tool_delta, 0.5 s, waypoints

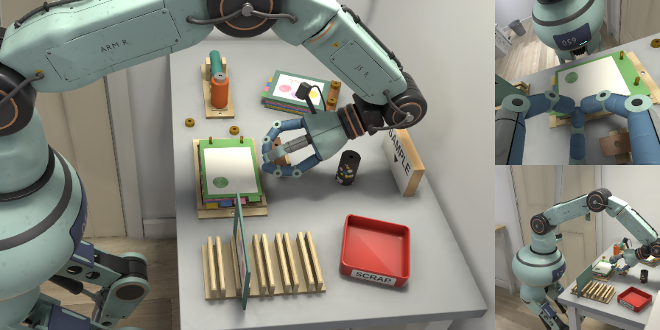R 82 687 684, -86 50 -13, 27 65 71, 10, tips 0 -12 132, 11 6 133, -12 7 144. Base. Camera 1558, 5 72 70, 100 -7 0

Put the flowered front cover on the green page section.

R508488487496497500499t500500500i500500500m501499502 B500500500
